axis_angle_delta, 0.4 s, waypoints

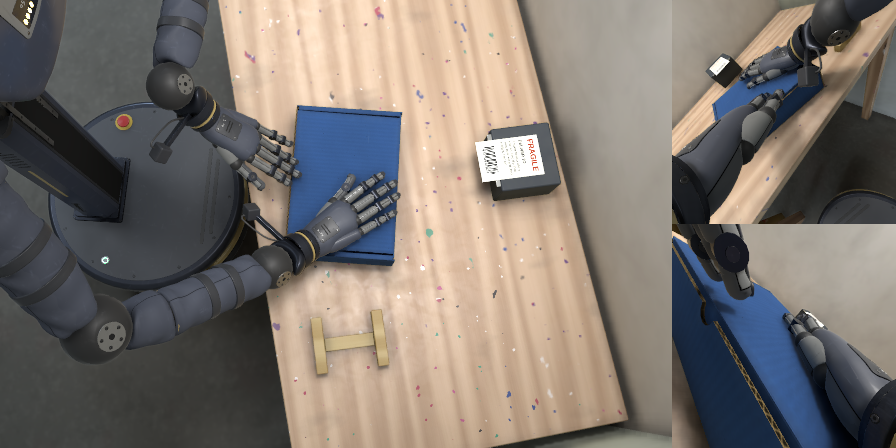R 552 -157 12, 34 30 -89, 69 57 45, 30, tips 56 104 74, 28 146 92, 4 152 103, -18 144 98, -40 125 83. L 346 -97 78, -6 -12 -99, -97 24 3, 30, tips 55 -104 74, 26 -143 97, 4 -154 102, -17 -141 102, -40 -124 84. Base. Camera 535 -454 1266, -1 21 -98, 100 6 1

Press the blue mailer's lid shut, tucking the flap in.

right position: 0.0 -0.1 0.6; rotation: 0.94 0.35 -0.01 0.4; gripper: 2.7; thumb: 0.0 0.0 0.0; index: -0.1 -0.2 0.4; middle: 0.0 -0.4 0.4; ring: 0.1 -0.3 0.4; little: 0.0 0.0 0.0
left position: 0.6 0.1 -2.3; rotation: -0.06 1.00 0.00 4.0; gripper: 2.8; middle: 0.0 0.1 0.0; ring: 0.0 -0.3 -0.6; little: 0.0 0.0 0.0
base: 0.0 0.0 0.0
